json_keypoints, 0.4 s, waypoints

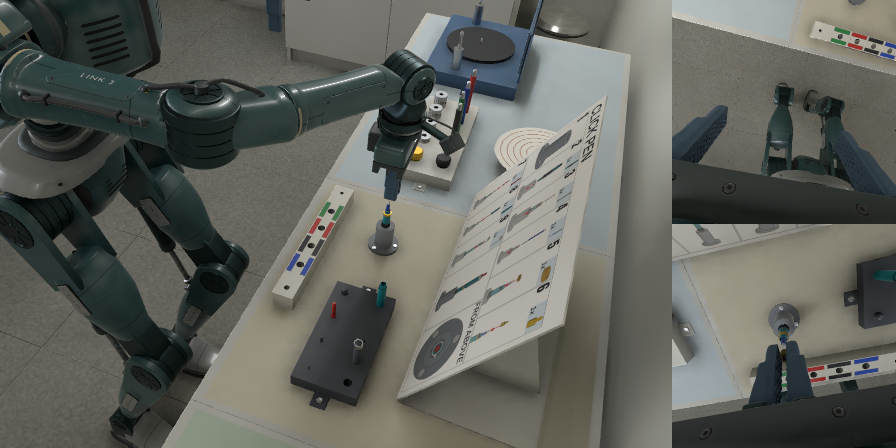R 539 44 135, 0 1 -100, 0 -100 -1, 7. L 305 178 337, 0 0 -100, 0 -100 0, 110. Base. Camera 696 -703 803, -22 67 -70, 94 35 4
{"right": {"points": [539.3, 43.0, 254.7, 539.2, 57.8, 134.9, 539.1, 30.9, 134.6]}, "left": {"points": [304.6, 178.4, 457.2, 304.8, 113.3, 337.3, 304.5, 243.3, 337.1]}, "base": [0.0, 0.0, 0.000]}

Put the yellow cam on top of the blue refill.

{"right": {"points": [539.0, 44.6, 249.2, 539.2, 59.4, 129.4, 539.2, 33.2, 129.1]}, "left": {"points": [304.7, 178.0, 457.3, 304.9, 112.8, 337.4, 304.6, 242.8, 337.2]}}
